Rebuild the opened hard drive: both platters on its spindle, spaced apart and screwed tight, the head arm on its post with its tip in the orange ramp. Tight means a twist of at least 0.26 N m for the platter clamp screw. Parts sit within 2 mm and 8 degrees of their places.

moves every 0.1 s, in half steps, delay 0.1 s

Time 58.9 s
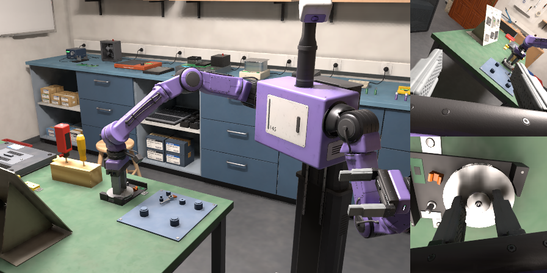C519 R422667575500600500500500400038e481575622 L581607460401507507504464593094e626660517

R500500502500354500500
R500500500500354500500e485518526
R500500498500354500500
R500500500500354500500
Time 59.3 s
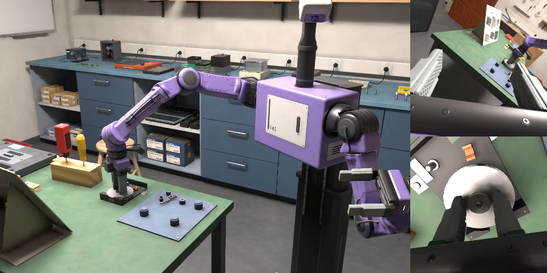C519 R422667576500600500578500437038e479578626 L581607460401507507504464593094e626661517

R500500500500354502500
R500500500500354502500
R500500500500354500500e493518522
R500500500502354500500
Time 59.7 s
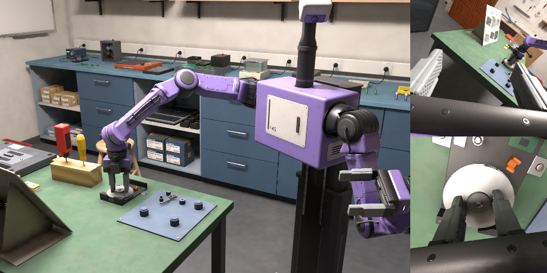C519 R422667576500600500598500521038e477580630 L581607460401507507504464593094e626661517

R500500500500356500500
R500500500500356500500e492522518
R500500500500354500500
R500500500500354500500
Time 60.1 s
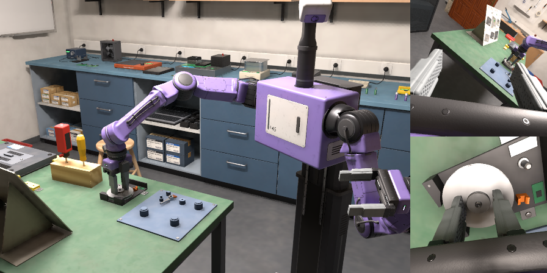C519 R422667575500600500546500589038e476584633 L581607460401507507504464593094e626660517

R500500500500354500500
R500500500500362500500
R500500500500404500500
R500500500500450500500
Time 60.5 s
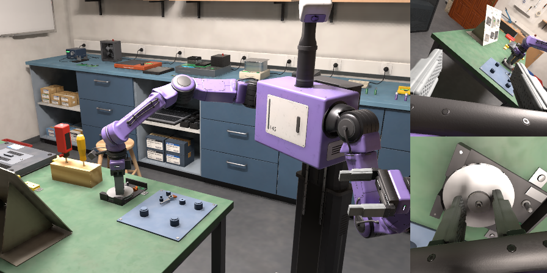C519 R422667576500600500463500593038e475587635 L581607460401507507504464593094e626660517

hold
hold
R502500500
hold
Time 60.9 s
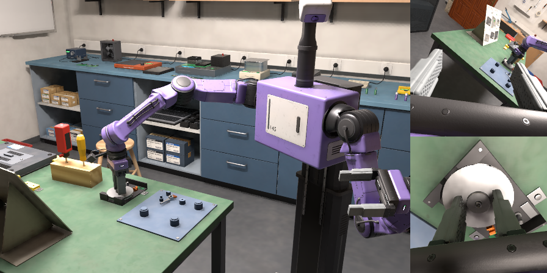C519 R422667576500600500451500587038e475587635 L581607460401507507504464593094e626660517

hold
R500500500500500500481
hold
R500500500
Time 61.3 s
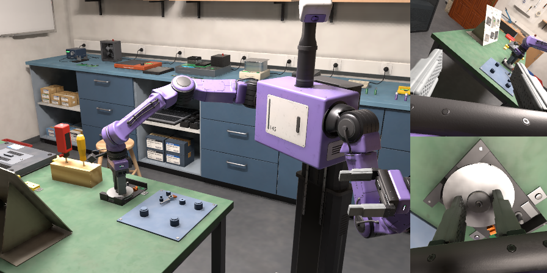C519 R422667576500600500451500587030e475587635 L581607460401507507504464593094e626660517

Re499506504
R500500500498508500500
R500500500498550500500
R500500500498598500500
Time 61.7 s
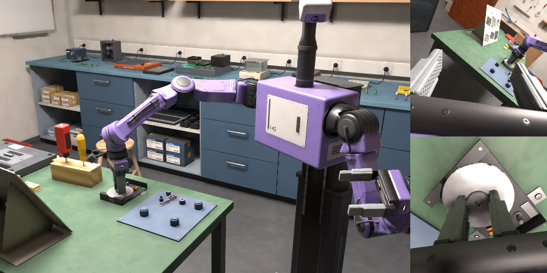C519 R422667576500600500454500589030e475587635 L581607460401507507504464593094e626660517

R500500500500632500500
R500500500500642500500e504486489
R500500500500646500500
R500500500500646500500
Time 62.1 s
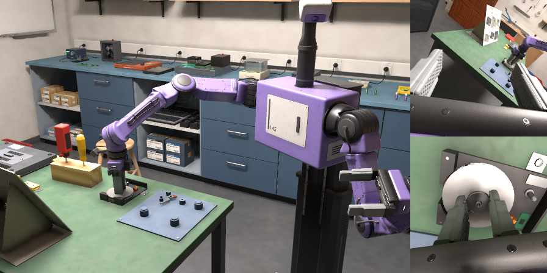C519 R422667575500600500528500596030e476584633 L581607460401507507504464593094e626660517

R500500502500646500500
R500500502500646500500
R500498502500646500500
R500498502500646500500
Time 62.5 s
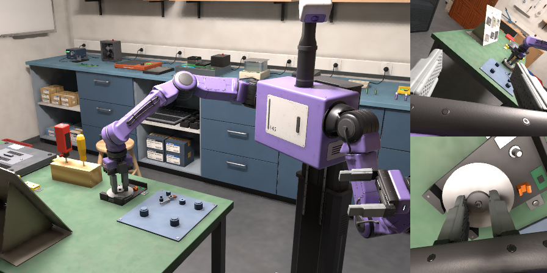C519 R422667575500600500592500539030e477580630 L581607460401507507504464593094e626660517

R500498502500646500500e508484482
R500498502500646500500
R500498502500646500500
R500498502500646500500
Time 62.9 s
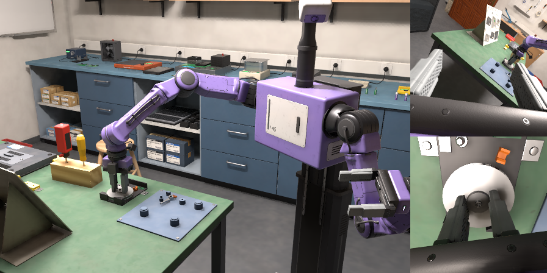C519 R422667575500600500588500453030e479578626 L581607460401507507504464593094e626661517

R500498502500646500500
R502498502500646500500
R502498502500646500500e512488479
R502498502500646500500
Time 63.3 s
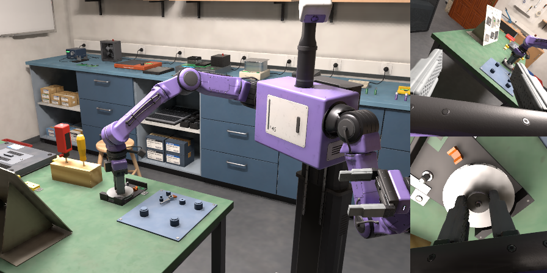C519 R421667575500600500520500402030e481575622 L581607460401507507504464593094e626661517

R502498502500646500500
R502498502500646500500
R502498502500646500500
R502498500500646500500
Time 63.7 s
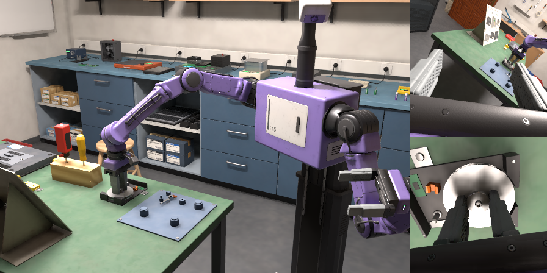C519 R422667576500600500437500423030e484574617 L581607460401507507504464593094e626661517

R502498500500646500500
R500498500500646500500
R500498500500646500500
R500498500500638500500
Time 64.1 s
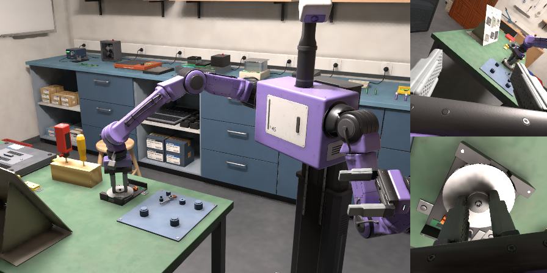C519 R422667576500600500400500500030e486573612 L581607460401507507504464593094e626661517

R500496500500596500500
R500496500500550500500
hold
hold
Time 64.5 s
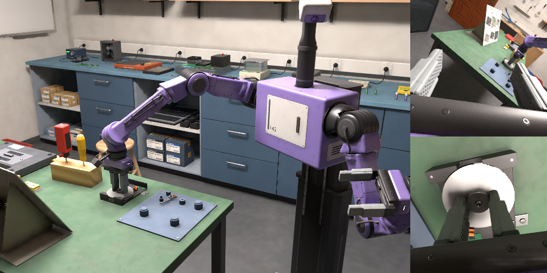C519 R422667576500600500414500552030e488573610 L581607460401507507504464593094e626661517

hold
R500496500500498502510
R500496500500498502508
R500498500500500500500
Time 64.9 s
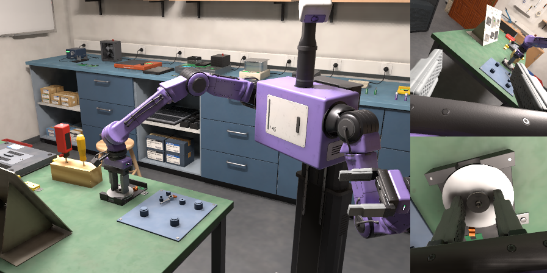C519 R422667576500600500414500551038e488573610 L581607460401507507504464593094e626661517

hold
R500502500500492498500
R500502502500450500500e491498514
R500502502500404500500
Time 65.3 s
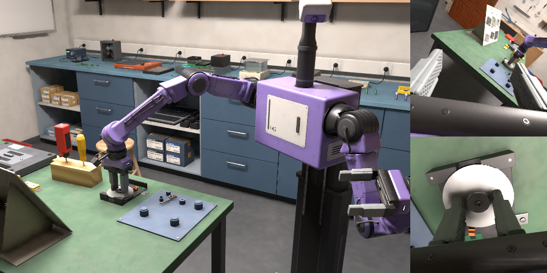C519 R422667575500600500411500545038e487573611 L581607460401507507504464593094e626661517

R500500502500368500500
R500500500500356500500
R500500500500354500500
R500500500500354500500
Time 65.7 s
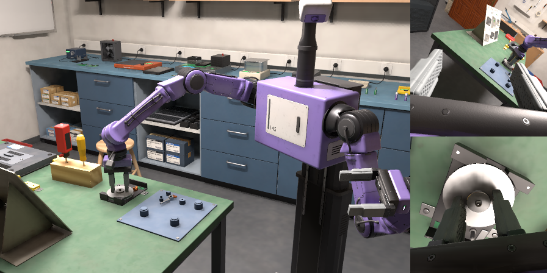C519 R422667576500600500406500465038e485573615 L581607460401507507504464593094e626660517

R500500500500354500500
R500500500500354500500
R500500500500354500500e484510528
R500500500502354500500
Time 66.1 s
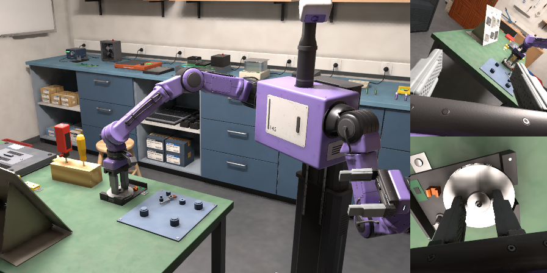C519 R422667576500600500468500405038e483574619 L581607460401507507504464593094e626660517

R500500500500354500500
R502500500500356500500
R500500502500356500500
R500500500500354500500e485518526
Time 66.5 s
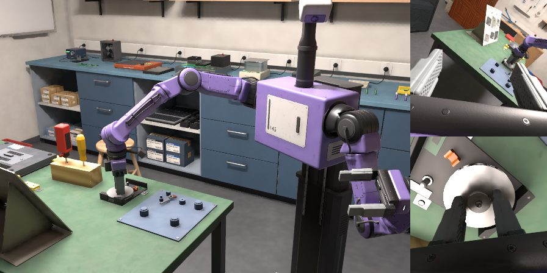C519 R422667576500600500553500415038e480576624 L581607460401507507504464593094e626661517

R500500500500354500500
R500500500500354500500
R500500500500354500500
R500500500500354500500
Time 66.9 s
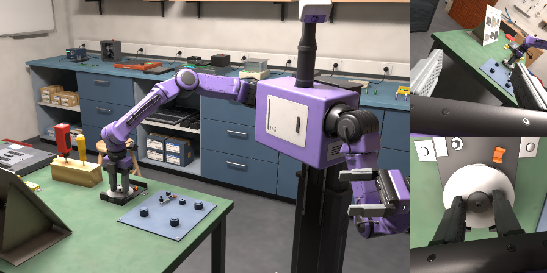C519 R422667575500600500599500488038e478579628 L581607460401507507504464593094e626661517

R500500500500354502500e489520523
R500500500500354502500
R500500500500354500500
R500500502500356500500
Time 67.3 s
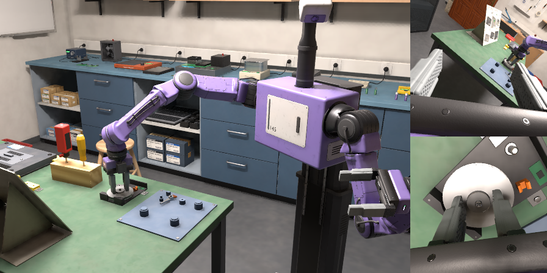C519 R422667576500600500572500569038e477582632 L581607460401507507504464593094e626661517

R500500500500354500500
R500500500500354500500
R500500500500354500500e496522517
R500500500500362500500
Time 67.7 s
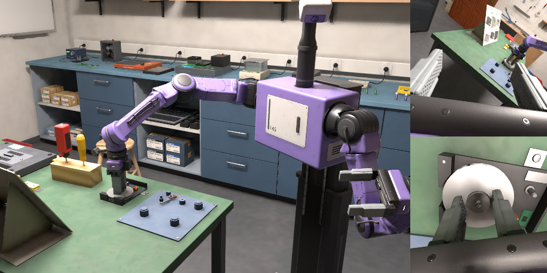C519 R422667575500600500492500600038e476586634 L581607460401507507504464593094e626661517

R500500502500404500500
R500500500
R500500500500486500500
hold
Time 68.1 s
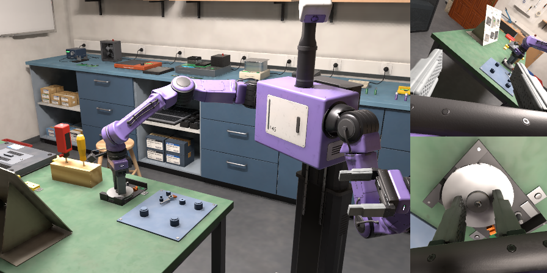C519 R422667576500600500452500588038e475587635 L581607460401507507504464593094e626661517

hold
R500500500500500500481
hold
hold
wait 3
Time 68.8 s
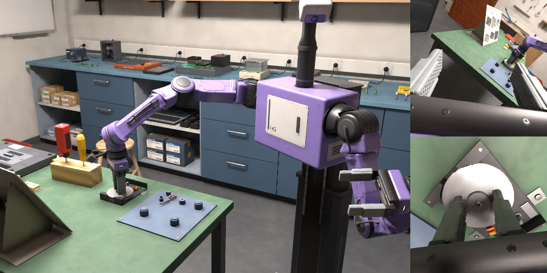C519 R422667576500600500451500587030e475588635 L581607460401507507504464593094e626661517

hold
hold
R500500500500508500500
R500500500500548500500
R500500500500594500500
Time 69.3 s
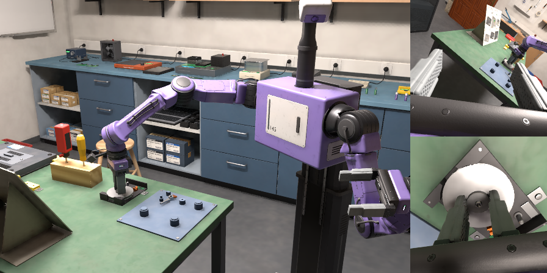C519 R422667576500600500458500591030e475587635 L581607460401507507504464593094e626661517

R500500500500628500500e504484491
R500500500500638500500
R500500500500640500500
R500500502500640502500
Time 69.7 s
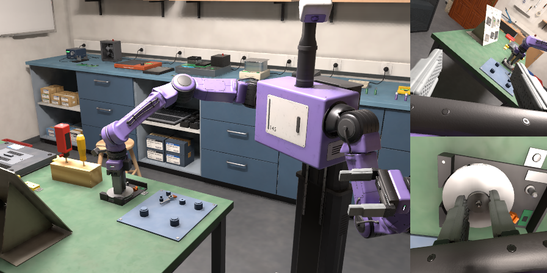C519 R422667575501600500535500594030e476584633 L581607460401507507504464593094e626660517

R500500502500642502500e504484489
R500500502500642500500
R500498502500642500500
R500498502500640500500
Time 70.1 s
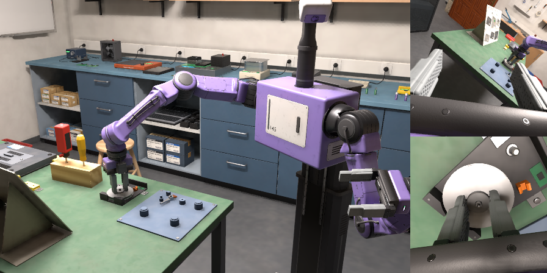C519 R422667575500600500594500534030e477581631 L581607460401507507504464593094e626661517

R500498502500640500500
R500498502500640500500
R500498502500642500500
R500498502500642500500
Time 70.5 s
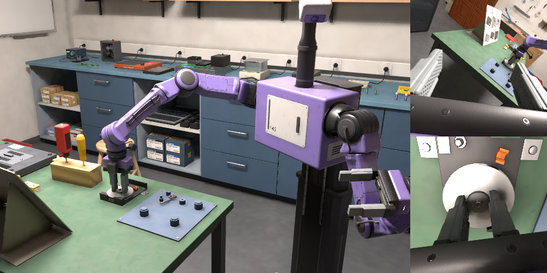C519 R422667575500600500588500452030e479578627 L581607460401507507504464593094e626661517

R500498502500642500500e510486481
R500498502500640500500
R500498502500640500500
R500498502500638500500
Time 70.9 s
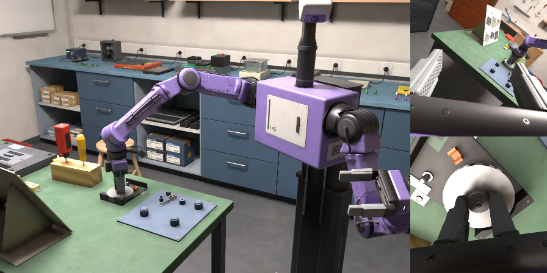C519 R422667575500600500521500402030e481575623 L581607460401507507504464593094e626660517

R500498502500622500500
R500498502500604500500
R500498502500592500500
R500498502500588500500
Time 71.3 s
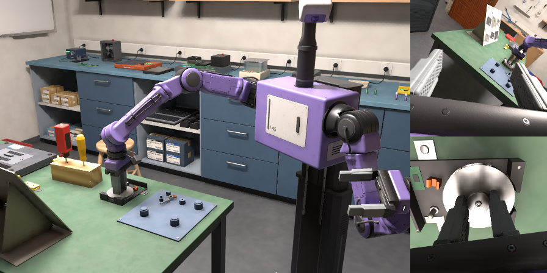C519 R422667575500600500455500411030e483574619 L581607460401507507504464593094e626660517

R500498502500586500500
R500498502500586500500
R500498500500586500500
R500498500500588500500e508498488
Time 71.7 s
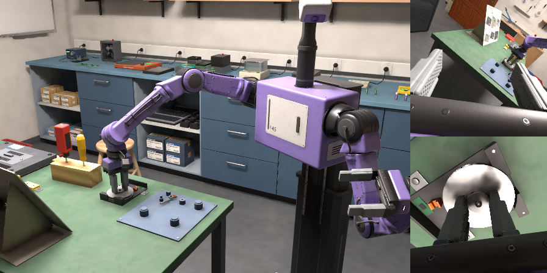C519 R422667576500600500417500444031e484573616 L581607460401507507504464593094e626660517

R500498500500588500500
R500498500500588500500
R500498500500586500500
R500498500500586500500
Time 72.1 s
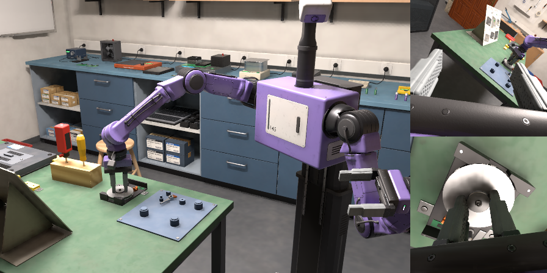C519 R422667576500600500400500493031e486573614 L581607460401507507504464593094e626661517

R500498500500588500500
R500498500500584502500
R500498500500558502500
R500500500500530502500
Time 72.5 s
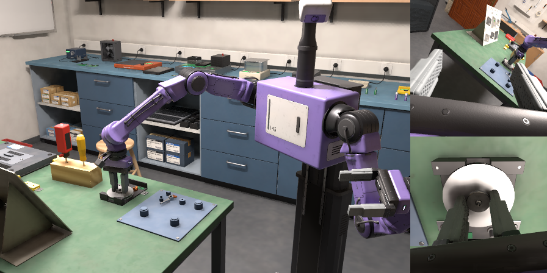C519 R422667576500600500408500540030e487573611 L581607460401507507504464593094e626661517

hold
hold
hold
R500500500500502500510
R500500500500502500508
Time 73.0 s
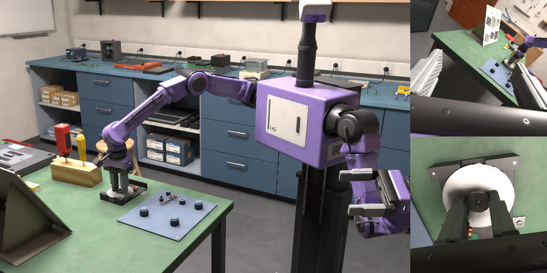C519 R422667576500600500410500543030e487573611 L581607460401507507504464593094e626661517

hold
hold
R500496500
R500490500
R502478500500494500500
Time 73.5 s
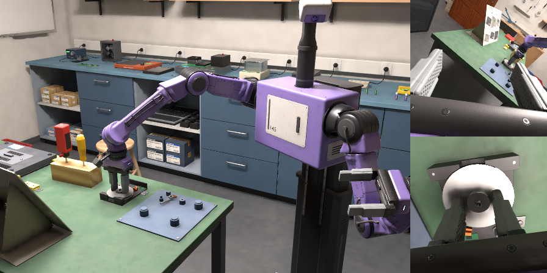C519 R422667576500600500410500543038e488573611 L581607460401507507504464593094e626661517

R506464501500484498500
R514460499498462498500
R524466497498436498500
R534480495498410498500e502464526
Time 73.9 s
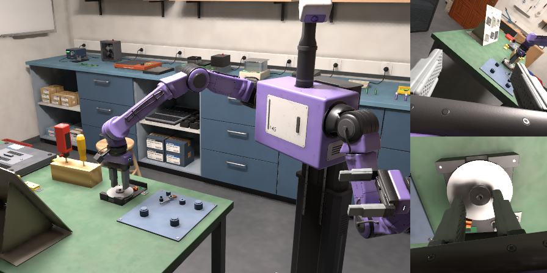C519 R423661575500600499405500531038e489567613 L581607460401507507504464593094e626661517

R540492493496394499500
R541496491496386499500
R543498493496382499500
R543498493495382497500
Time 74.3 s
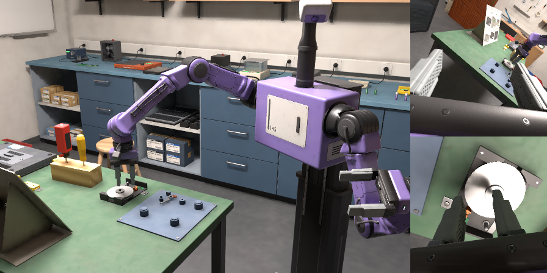C519 R430659574501600497405500468038e489562618 L581607460401507507504464593094e626661517

R545500492496382493500
R545500492495382489500
R546500494497382486500
R544498496497384484500e481516527
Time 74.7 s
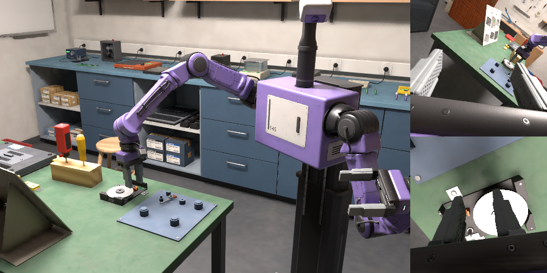C519 R438659573508600498450502414038e487561623 L581607460401507507504464593094e626661517

R544498496499384484500e482520520
R544498496500384484500
R545500498502384483500
R543498501507384484500
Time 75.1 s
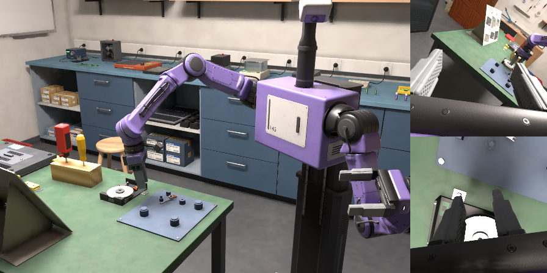C519 R445659572516599505519502402038e484565625 L581607461401507507504464593094e626660517

R541498501513384485500
R539496502517384486495e506514470
R537498502522386487500e509512467
R537498502524386487500e512506469
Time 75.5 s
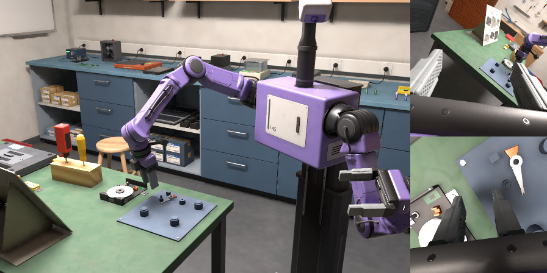C519 R453658572515596524578504438033e485567621 L581607460401507507504464593094e626661517

R535496501524386489500e514498470
R533496499525386494495e517490474
R528496498527386502500e520482479
R526496496527388511500e525472482
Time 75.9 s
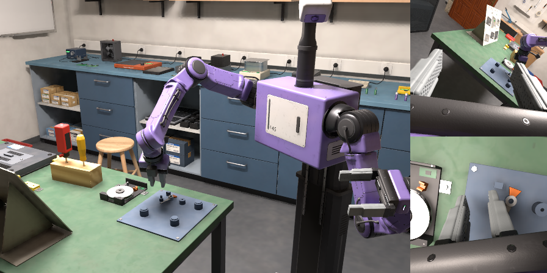C519 R458658572496590542600503503028e488565616 L581607460401507507504464593094e626661517

R523494493528388516500e526468486
R524494489527388521500e525468491
R524492487527388521500e521470495
R523496485525396519500e516474500
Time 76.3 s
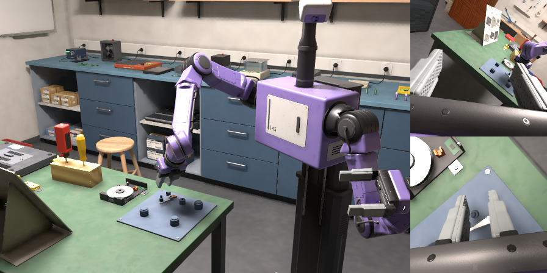C519 R463657571457581541574505567028e492560614 L581607460401507507504464593094e626661517

R521502485522410518500e509484502
R518510488515434513500
R511514494508462508500
R503512497503484503500
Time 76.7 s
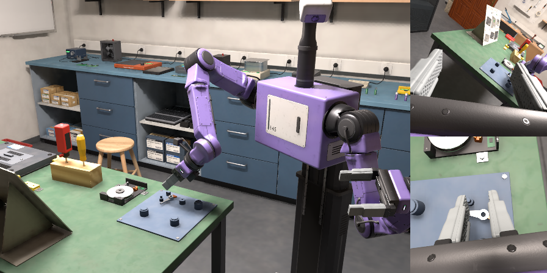C519 R466658568433571521531500595028e493558614 L581607460401507507504464593094e626661517

hold
hold
R500500500500500500500
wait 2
R500506500
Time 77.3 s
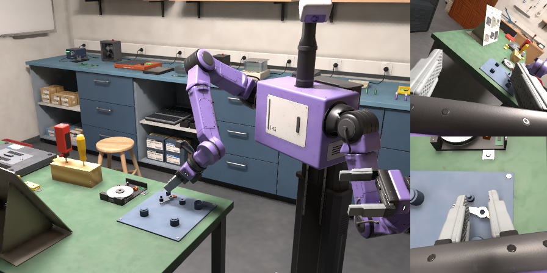C519 R466659568432571519527500596028e493559614 L581607460401507507504464593094e626661517

R498512500
R498522502
R498528502
R498530502
